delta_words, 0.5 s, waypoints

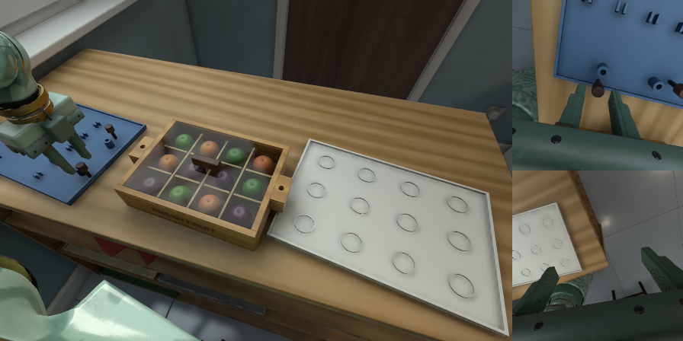R 530 137 134, 0 100 0, 90 0 -44, 110. L -356 377 314, 0 100 0, 34 0 94, 31. Base. Head 26 52. Camera 439, 0 79 61, 100 0 0

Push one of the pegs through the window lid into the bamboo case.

R right 0 L down 12 tipaway 0 B500500500
